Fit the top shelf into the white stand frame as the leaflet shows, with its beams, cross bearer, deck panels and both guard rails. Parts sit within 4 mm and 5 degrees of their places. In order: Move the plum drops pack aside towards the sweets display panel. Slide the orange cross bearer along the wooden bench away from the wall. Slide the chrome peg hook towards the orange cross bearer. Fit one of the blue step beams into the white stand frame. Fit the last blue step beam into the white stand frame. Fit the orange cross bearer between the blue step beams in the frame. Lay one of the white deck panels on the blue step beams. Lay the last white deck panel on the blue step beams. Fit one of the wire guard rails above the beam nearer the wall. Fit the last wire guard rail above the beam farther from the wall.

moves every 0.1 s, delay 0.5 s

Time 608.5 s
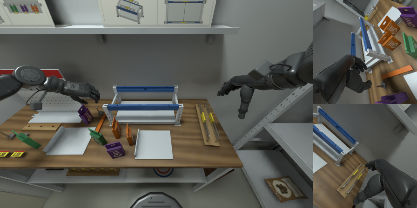C543 R569566317500600500486500599096t515488623i521606624m504606625r487607622l472604602e633545250 L414593350495593536402502480036t515478624i521427625m504428625r488427622l472425610e369546258 E500537

R501500500500500500500
L500499500
hold
hold
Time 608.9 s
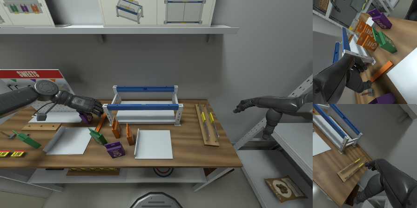C543 R585577306500600500475500597096t515488623i521606624m504606625r487607622l472604602e637555225 L414612345500595531400498506036t515478624i521427625m504428625r488427622l472425610e370550262 E500537

hold
R501499501 L501499501
hold
hold
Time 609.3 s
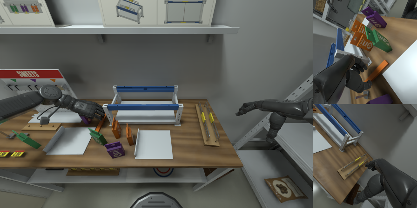C543 R586578305500600500474500597096t515488623i521606624m504606625r487607622l472604602e637556222 L414616344500595531400497508036t515478624i521427625m504428625r488427622l472425610e370551262 E500537

hold
L500507499
L500515499
L500524500
L500527501t500498500i500502500m500503500r500504499l500502500
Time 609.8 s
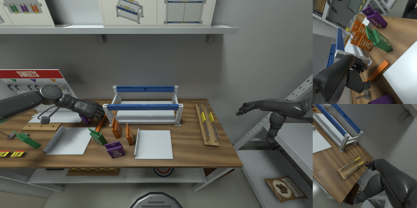C543 R587578305500600500474500597096t515488623i521606624m504606625r487607622l472604602e637555222 L415616344500595531400497508036t515478624i521427625m504428625r488427622l472425610e370551263 E500537

L500523500t500497500i500501500m500501500l500503500
L500514500t500492498i500504499m500502499
L500505499t499500500i500501500m500501500
L499503499500500500500t500496500i500503500m500502500
Lt501492498i500505499m500503499
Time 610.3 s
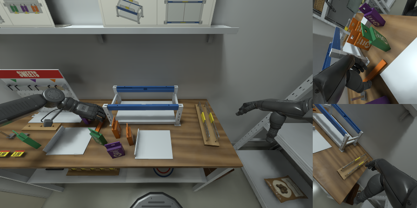C543 R587578305500600500474500597096t515488623i521606624m504606625r487607622l472604602e637556222 L415621344500595531400497508036t515478624i521427625m504428625r488427622l472425610e370553264 E500537

Lt501491498i500505499m500503499r500505500l500505500
Lt501489497i500508499m500504499r500506500l500506500
Lt500492498m500504500
Lt500492498i500507499
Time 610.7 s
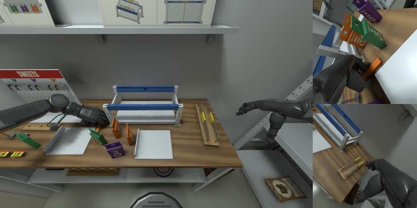C543 R587578305500600500474500597096t515488623i521606624m504606625r487607622l472604602e637556222 L415627344500595531400498508028t515473623i521430625m504430625r488430621l472428610e371556265 E500537

L498501500t501492498i500508498m500503499r500502500l500502500
L498498500i500509498m500504499r500503500l500503500
L498492500t501491497e500495501
L499483500t500493498i500507499m500502500e499491498
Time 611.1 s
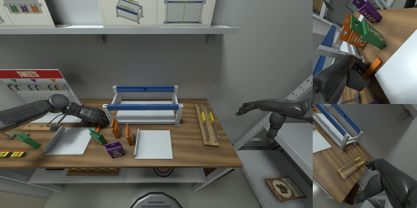C543 R587578305500600500474500597096t515488623i521606624m504606625r487607622l472604602e637556222 L415628344501595531400498508018t516466622i520433624m504433624r488434621l472432610e371556265 E500537

L500476499t500498500i500504500r500502500l500502500e498490496
L500479499t499502501m500501500
L500485500t500500501i500501500m500502500r500502500l500502500
L500492500t499505503i500501501m500502501r500503500l500506500
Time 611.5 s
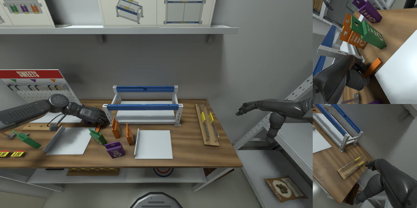C543 R587578305500600500474500597096t515488623i521606624m504606625r487607622l472604602e637556222 L415627344501595531400498508015t516465622i520434625m504436624r488438621l472436610e371556265 E500537

Lt499504503i501502501m500502502r500504500l500506500
L500499500t499502502i501502501m500503501r500504500l501507499
Lt500497500i500505500m500505500r500504500
Lt500495500i500505500m500506500r500504500
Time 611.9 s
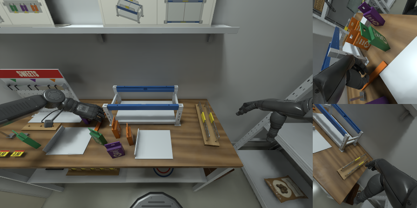C543 R587578305500600500474500597096t515488623i521606624m504606625r487607622l472604602e637555222 L415620344500595531400498508006t516460621i521440624m504438624r488440621l472438610e370552263 E500537

Li500506500m500505500r500504500l500501500
Lt500507500i500493500m500493500r500492500l500491500
Lt500514500i500483501m500489499r500488500l499487501
Lt500517500i499487499m500484500r500484500l500484501
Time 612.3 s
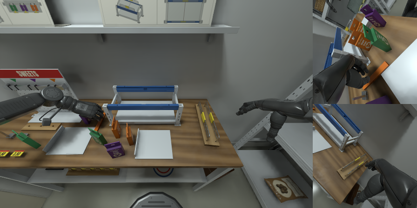C543 R587578305500600500474500597096t515488623i521606624m504606625r487607622l472604602e637555222 L415618344500595531400498508008t515464624i521442625m504441626r488444621l472445609e370552263 E500537

Lt500512500i500489499m500488500l500490500
Lr500491500l501491499
hold
Ll500496500
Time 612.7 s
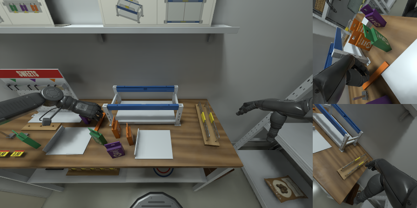C543 R587578305500600500474500597096t515488623i521606624m504606625r487607622l472604602e637555222 L415618344500595531400498508001t515461624i521446626m504445625r488447621l473445609e370552263 E500537

hold
hold
hold
L498504500t500501500i500498500m500499500r500499500l500499500
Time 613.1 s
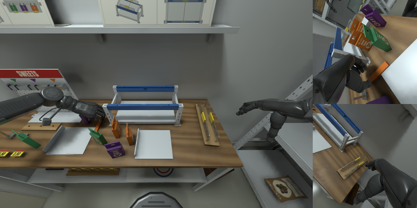C543 R587578305500600500474500597096t515488623i521606624m504606625r487607622l472604602e637555222 L415618344500595531400498508034t515478624i521430625m504429625r488430621l472429609e370552263 E500537

L497509500
L498518500500499500500
L499524500t500498500i500502500m500502500r500502500l500503500
L499521500t500497500i500501500m500501500r500503500
L499512500t501491499i500503500m500502500
L500504500t500499500i500499500m500499500
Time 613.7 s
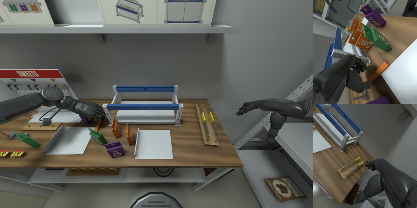C543 R587578305500600500474500597096t515488623i521606624m504606625r487607622l472604602e637555222 L415618344500595531400498508036t515479624i521428625m504428625r488427621l472425609e370552263 E500537

Lt500495499i500502500m500502500
Lt500503500m500501500
Lt500500501i500501500m500502500r500502500l500503500
Lt500498501i500503501m500505500r500504500l500505500
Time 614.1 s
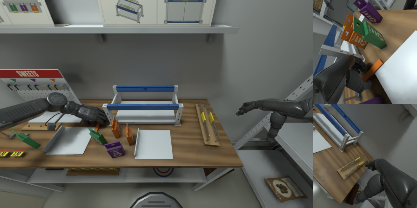C543 R587578305500600500474500597096t515488623i521606624m504606625r487607622l472604602e637555222 L414627344500595531400498507035t515478624i521428625m504428625r488428621l472426609e371555264 E500537

Lr500504500l500505500
Lt500495500i500503501m500505500r500504500l500505500
L498503500t500495500i500506500m500505500r500504500l500505500
Lt500495499i500507499m500505500r500504500l500505500
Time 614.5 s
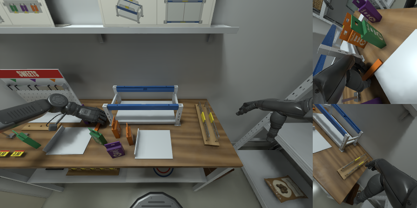C543 R587578305500600500474500597096t515488623i521606624m504606625r487607622l472604602e637555222 L414627344500595531400498507030t515474624i521429625m504430625r488429621l472427609e371555265 E500537

Lt500495499i500507499m500505500r500504500l500505500
Lt499500500i500507500m500501500r500504500l500505500
Li500501500r500505500
Lt500493498i500503499m500502499l500501500
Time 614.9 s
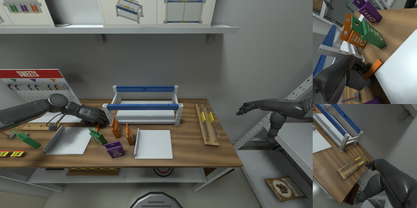C543 R587578305500600500474500597096t515488623i521606624m504606625r487607622l472604602e637555222 L414627344501595531400498508023t515471625i521431626m504435625r488434621l472434609e371555265 E500537

Lt501486496i500506498m500504499
Lt502482494i500509497m500505498
L498502500t502484495
L498498500i500510497m501507498r500501500l501501500
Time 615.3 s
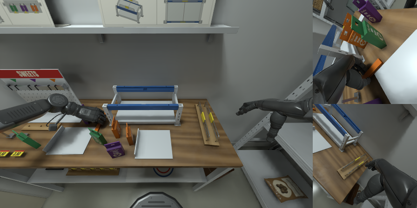C543 R587578305500600500474500597096t515488623i521606624m504606625r487607622l472604602e637555222 L414627344501595531400498508017t515469625i521436626m504438626r488439621l472440609e371555265 E500537

L498493500
L499484500t501487496i500508498m500506498
L500476499t501489497i500507498m500504498
L500478499m500503499e499490498
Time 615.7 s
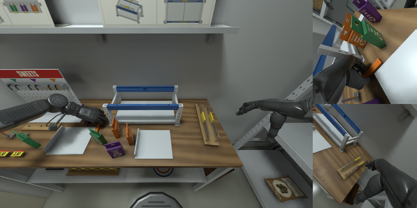C543 R587578305500600500474500597096t515488623i521606624m504606625r487607622l472604602e637555222 L414627344501595531400498507014t515466624i520436625m504438625r488442621l472441609e371555265 E500537

L500484499t500496499i500503500m500501500r500501500l500501500
L500492500t500496499i500502500m500502500
Lt499505503i500499502m500502501r500504500l500505500
Lt499505503i500501501m500502501r500504500l500505500
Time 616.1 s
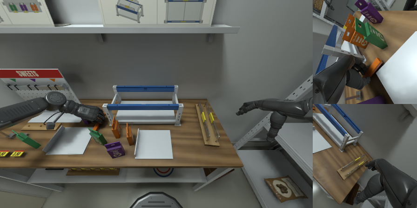C543 R587578305500600500474500597096t515488623i521606624m504606625r487607622l472604602e637555222 L414623344500595531400498507008t516463623i521438625m504441625r488443621l473441609e371554264 E500537

Lt499503503i500502501m500503501r500504500
Lt500498501i500504500m500504500
Li500505500m500504500
Li500505500
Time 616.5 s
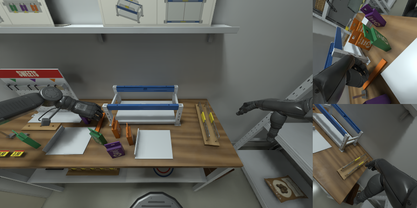C543 R587578305500600500474500597096t515488623i521606624m504606625r487607622l472604602e637555222 L414618344500595531400498507000t516455621i521443624m504444624r488444621l473442609e370551263 E500537

Lt500501500i500501500m500498500r500499500l499498500
Lt500508501i500493501m500490501r499491501l498491501
Lt500517500i500484500m500483501r499483501l499484501
Lt500519499i500481499m500482500r500480500l501485500
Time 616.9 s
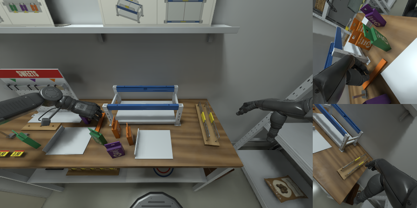C543 R587578305500600500474500597096t515488623i521606624m504606625r487607622l472604602e637555222 L414618344500595531400498507000t515459625i521445625m504448625r488449621l473447609e370551263 E500537

Li500486499r501487499l501490499
Lm500493499r500493499l501492499
Li500498500
Lm500499500r500499500l500496500
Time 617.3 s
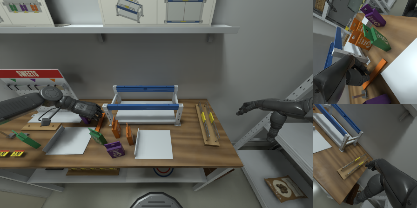C543 R587578305500600500474500597096t515488623i521606624m504606625r487607622l472604602e637555222 L414618344500595531400498507005t515463625i521443626m504443626r487444622l471441610e370551263 E500537

hold
hold
L501499500497498500500
L502499500493496500500
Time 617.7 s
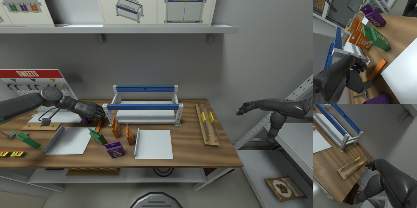C543 R587578305500600500474500597096t515488623i521606624m504606625r487607622l472604602e637555222 L414618344500595531400498507037t515479624i521427625m504427625r487427621l472427609e370551263 E500537

L503499501488494500500
L503499502486493499500
L502499501490494499500
hold
hold
